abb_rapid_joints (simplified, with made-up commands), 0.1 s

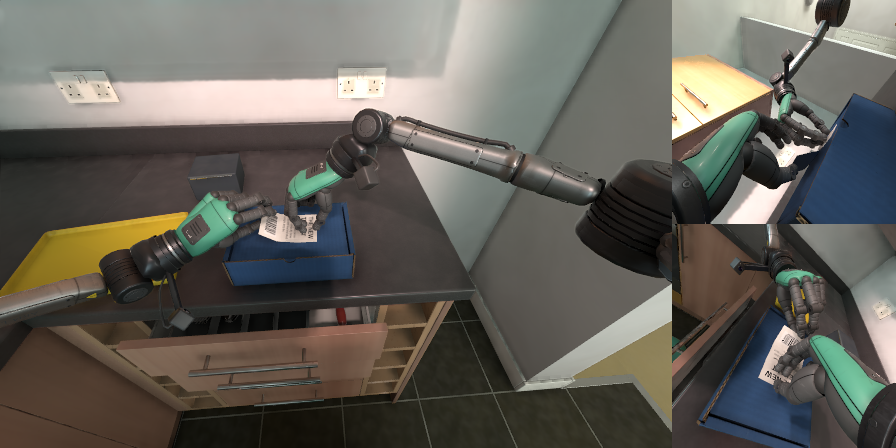R joints 84 31 -82 85 104 -60 -38, 501 12 88, 1 3 -100, 7 100 3, 10, tips 15 35 124, 23 59 126, 6 59 125, -10 40 66, -21 39 60. L joints 68 68 -93 111 -129 -32 172, 496 97 120, 70 -59 -41, 2 59 -81, 31, tips 15 -21 124, 24 -67 125, 6 -67 125, -10 -40 66, -22 -39 60. Torso joints 303. Base. Head -5 39. Camera 112 -8 454, 73 -6 -68, -8 -100 0
T_ROB_R: MoveAbsJ [84.1,30.9,-82.4,85.3,104.2,-59.6,-38.2], v10, fine, tool0;
T_ROB_R: g_MoveTo 9.5;
T_ROB_R: Set_thumb [14.8,34.9,124.2];
T_ROB_R: Set_index [23.5,59.3,125.5];
T_ROB_R: Set_middle [6.2,59.5,125.1];
T_ROB_R: Set_ring [-9.9,40.1,66.5];
T_ROB_R: Set_little [-21.4,39.1,59.6];
T_ROB_L: MoveAbsJ [67.5,68.5,-93.1,111.0,-128.7,-32.3,172.4], v10, fine, tool0;
T_ROB_L: g_MoveTo 31.3;
T_ROB_L: Set_thumb [15.0,-20.8,124.2];
T_ROB_L: Set_index [23.5,-67.2,125.4];
T_ROB_L: Set_middle [6.3,-67.0,125.0];
T_ROB_L: Set_ring [-9.7,-39.7,66.3];
T_ROB_L: Set_little [-21.6,-39.1,59.8];
Set_torso [302.7];
Set_base [0.0,0.0,0.0];
Set_head [-4.6,39.4];

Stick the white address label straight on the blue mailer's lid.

T_ROB_R: MoveAbsJ [82.9,30.8,-82.7,84.8,104.2,-58.9,-39.1], v80, fine, tool0;
T_ROB_R: g_MoveTo 11.5;
T_ROB_R: Set_thumb [16.8,33.7,125.1];
T_ROB_R: Set_index [23.5,59.7,125.5];
T_ROB_R: Set_middle [7.0,59.5,125.1];
T_ROB_R: Set_ring [-10.0,40.1,65.6];
T_ROB_R: Set_little [-21.1,39.1,59.7];
T_ROB_L: MoveAbsJ [67.7,68.2,-93.2,110.4,-129.0,-32.4,172.9], v30, fine, tool0;
T_ROB_L: g_MoveTo 28.7;
T_ROB_L: Set_thumb [15.0,-23.8,124.2];
T_ROB_L: Set_index [23.5,-67.0,125.4];
T_ROB_L: Set_middle [6.3,-67.1,125.0];
T_ROB_L: Set_ring [-9.7,-39.7,66.5];
T_ROB_L: Set_little [-21.4,-39.4,59.9];
Set_base [-0.1,0.0,0.0];
